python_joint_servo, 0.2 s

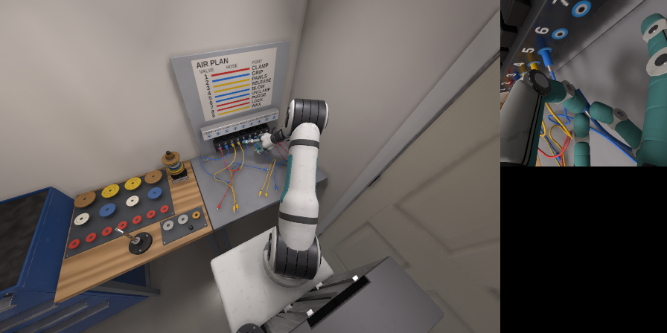R joints 35 48 91 68 45 92, 685 -238 92, 59 39 -71, -80 14 -59, 10, tips 0 -10 129, 90 -29 145, 10 9 132, -10 10 132, -99 -32 141. Torso joints 738. Base. Camera 11 150 820, 57 -29 -77, -45 -89 0
arm.servo_j([0.616, 0.839, 1.591, 1.189, 0.793, 1.608])
arm.gripper.move(0.010)
arm.move_thumb(0.000, -0.010, 0.129)
arm.move_index(0.090, -0.029, 0.145)
arm.move_middle(0.010, 0.009, 0.132)
arm.move_ring(-0.010, 0.010, 0.132)
arm.move_little(-0.099, -0.032, 0.141)
torso.move(0.738)
base.move(0.000, 0.000, 0.000)

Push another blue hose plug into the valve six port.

arm.servo_j([0.631, 0.895, 1.605, 1.418, 0.854, 1.590])
arm.gripper.move(0.000)
arm.move_thumb(0.000, -0.011, 0.129)
arm.move_middle(0.006, 0.008, 0.130)
arm.move_ring(-0.006, 0.009, 0.130)
arm.move_little(-0.095, -0.031, 0.142)
